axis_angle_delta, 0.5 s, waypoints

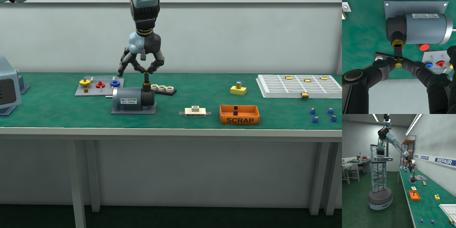R 706 321 169, 19 38 -91, -83 55 6, 8, tips 0 -18 175, 30 95 176, 0 13 177, -30 95 176. Base. Camera 27 -1075 681, 45 79 -41, 87 -49 -1

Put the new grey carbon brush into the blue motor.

position: 0.0 0.0 -0.9; rotation: 0.21 -0.19 -0.96 1.8; gripper: 0.0; thumb: 0.0 1.3 -0.5; index: 0.0 0.0 -0.1; middle: 0.0 -2.0 -0.9; ring: 0.0 0.0 0.0
base: 0.0 0.0 0.0
